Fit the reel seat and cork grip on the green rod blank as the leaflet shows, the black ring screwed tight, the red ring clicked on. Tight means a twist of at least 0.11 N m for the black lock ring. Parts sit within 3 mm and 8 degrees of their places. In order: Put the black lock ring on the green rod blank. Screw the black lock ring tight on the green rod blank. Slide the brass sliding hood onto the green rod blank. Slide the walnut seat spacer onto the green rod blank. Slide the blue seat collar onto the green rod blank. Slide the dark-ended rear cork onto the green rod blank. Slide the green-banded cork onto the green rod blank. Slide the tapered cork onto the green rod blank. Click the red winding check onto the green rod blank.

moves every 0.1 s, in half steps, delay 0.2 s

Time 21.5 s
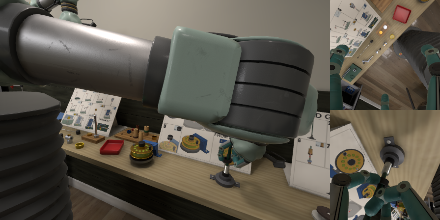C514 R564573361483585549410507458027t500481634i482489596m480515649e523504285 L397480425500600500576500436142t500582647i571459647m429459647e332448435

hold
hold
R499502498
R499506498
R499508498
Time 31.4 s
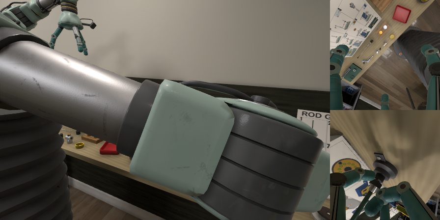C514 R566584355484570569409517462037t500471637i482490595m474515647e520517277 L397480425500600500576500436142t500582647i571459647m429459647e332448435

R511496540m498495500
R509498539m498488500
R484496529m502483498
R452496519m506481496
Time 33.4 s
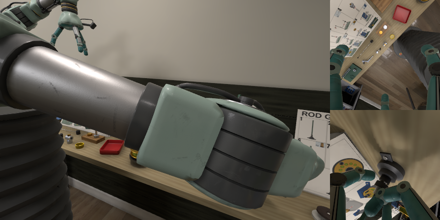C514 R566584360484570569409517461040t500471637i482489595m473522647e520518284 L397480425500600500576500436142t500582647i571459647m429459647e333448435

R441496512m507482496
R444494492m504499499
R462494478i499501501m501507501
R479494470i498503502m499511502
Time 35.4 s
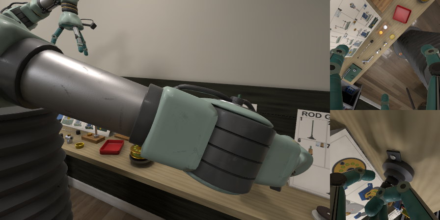C514 R565584365484571569409517462035t500471637i482490596m473507646e520518285 L397480426500600500576500436142t500582647i571459647m429459647e333448435

R487496464i499501500m498510501
R488498460m498506501
R485498455
R498498460i500499500
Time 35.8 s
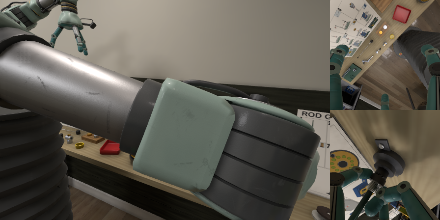C514 R560584362484570569409517462039t500465640i482490595m475512646e520516277 L397480425500600500577500436142t500582647i571459647m429459647e332448435

R528498470t500508497
R542498482
R537496493
hold
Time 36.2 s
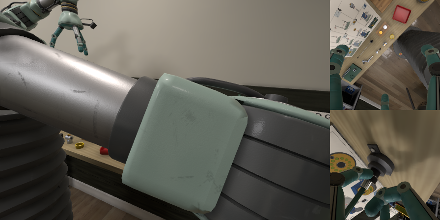C514 R561584355484570569409517462038t500469638i482490595m474515647e520516272 L397480425500600500576500436142t500582647i571459647m429459647e332448435

hold
hold
hold
hold
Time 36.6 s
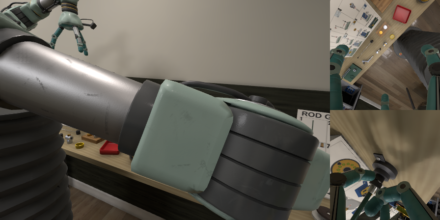C514 R565584355484570569409517462037t500472637i482489595m474515647e520517277 L397480426500600500576500436142t500582647i571459647m429459647e332448435

hold
R498496514
R501496529
R505496538
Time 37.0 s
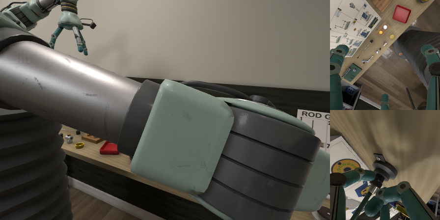C514 R565584354484570569409517462036t500472637i482489595m474515647e520517277 L397480425500600500576500436142t500582647i571459647m429459647e332448435

R506496541
R511496540m497495500
R509498539m497488499
R484498529m500484497
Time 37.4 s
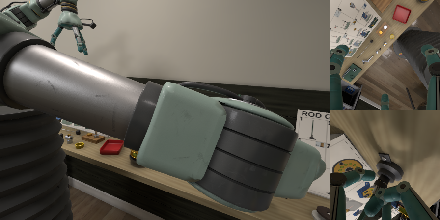C514 R566584359484570569409517461039t500472637i482489595m475521647e520517282 L397480425500600500576500436142t500582647i571459647m429459647e333448435

R452498519m505482495
R440496501m504495498
R454494484m502505501
R469494476i499502501m500510503
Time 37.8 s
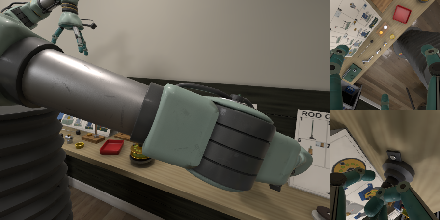C514 R565585365484571569409517462036t500472637i482489595m472507645e520518285 L397480426500600500576500436142t500582647i571459647m429459647e333448435

R484496465
R486498459i500501500m499504501
R485498455
R498498460i501500500
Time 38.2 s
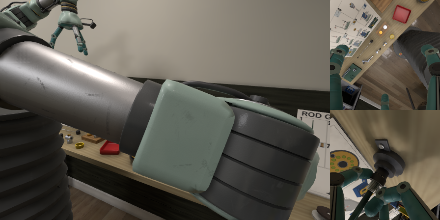C514 R560584362485570569409517462040t500465639i482490595m474513647e520516276 L397480425500600500577500436142t500582647i571459647m429459647e332448435

R528498470m500501500
R544498490
R540496514
R523498533
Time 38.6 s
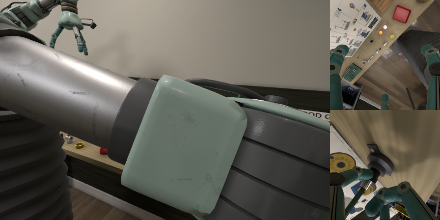C514 R560584356485570569409517462039t500467638i482490595m474515647e520516272 L397480425500600500576500436142t500582647i571459647m429459647e332448435

R513498538
R511496540
R511496538m499492500
R498496532m500485498
